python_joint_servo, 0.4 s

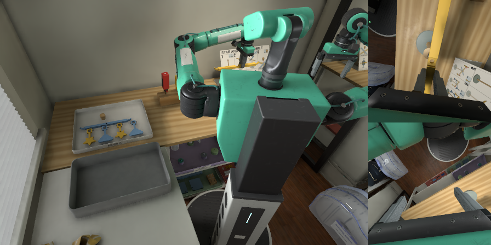R joints 131 71 -75 137 -39 113 -101, 260 -299 468, 0 0 -100, 0 100 0, 110. L joints 96 13 -83 82 94 -100 3, 616 -12 316, 1 1 -100, 92 40 2, 17. Torso joints 639. Base. Camera -594 240 890, 75 5 -66, 9 -100 2
right.servo_j([2.284, 1.241, -1.310, 2.390, -0.673, 1.972, -1.765])
right.gripper.move(0.110)
left.servo_j([1.680, 0.229, -1.444, 1.425, 1.636, -1.740, 0.050])
left.gripper.move(0.017)
torso.move(0.639)
base.move(0.000, 0.000, 0.000)

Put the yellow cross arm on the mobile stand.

right.servo_j([2.283, 1.242, -1.310, 2.391, -0.674, 1.972, -1.767])
left.servo_j([1.674, 0.221, -1.446, 1.419, 1.630, -1.734, 0.051])
left.gripper.move(0.000)
